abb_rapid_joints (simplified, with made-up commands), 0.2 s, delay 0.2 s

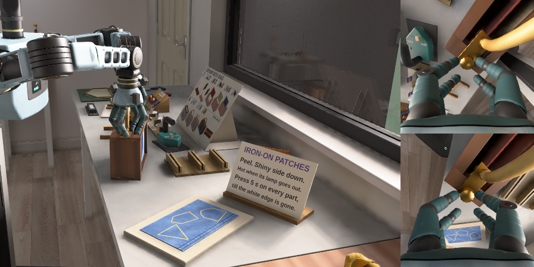R joints 113 41 -107 113 -75 82 -153, 421 -127 169, 0 0 -100, 76 65 0, 27, tips 19 -21 131, 19 22 131, -19 20 131, -19 -20 131. L joints 96 43 -89 117 -83 93 -65, 398 116 169, 0 0 -100, -76 -65 0, 27, tips 19 21 131, 19 -21 131, -19 -20 131, -19 20 130. Torso joints 658. Base. Camera 598 -1445 603, 3 95 -32, 100 -2 3
T_ROB_R: MoveAbsJ [113.0,41.4,-107.2,113.0,-74.8,82.1,-152.6], v10, fine, tool0;
T_ROB_R: g_MoveTo 26.6;
T_ROB_R: Set_thumb [19.0,-21.2,131.2];
T_ROB_R: Set_index [18.6,21.5,131.2];
T_ROB_R: Set_middle [-18.6,20.2,130.7];
T_ROB_R: Set_ring [-18.6,-20.1,130.7];
T_ROB_L: MoveAbsJ [96.4,42.7,-88.6,117.5,-83.4,92.9,-64.8], v10, fine, tool0;
T_ROB_L: g_MoveTo 26.6;
T_ROB_L: Set_thumb [19.0,21.3,130.6];
T_ROB_L: Set_index [18.6,-21.5,131.2];
T_ROB_L: Set_middle [-18.6,-20.5,130.8];
T_ROB_L: Set_ring [-18.6,20.2,130.5];
Set_torso [657.5];
Set_base [0.0,0.0,0.0];

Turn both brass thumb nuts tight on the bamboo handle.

T_ROB_R: MoveAbsJ [112.3,41.6,-106.7,113.0,-75.4,82.2,-153.7], v20, fine, tool0;
T_ROB_R: g_MoveTo 3.8;
T_ROB_R: Set_thumb [18.5,-6.0,126.1];
T_ROB_R: Set_index [18.6,0.5,123.2];
T_ROB_R: Set_middle [-18.6,0.8,123.6];
T_ROB_R: Set_ring [-18.6,-0.8,123.6];
T_ROB_L: MoveAbsJ [96.3,42.6,-88.4,117.5,-83.4,93.1,-63.3], v10, fine, tool0;
T_ROB_L: g_MoveTo 3.5;
T_ROB_L: Set_thumb [19.0,5.6,125.2];
T_ROB_L: Set_index [18.6,3.0,120.7];
T_ROB_L: Set_middle [-18.6,2.9,121.2];
T_ROB_L: Set_ring [-18.6,-2.5,121.5];
Set_torso [658.4];
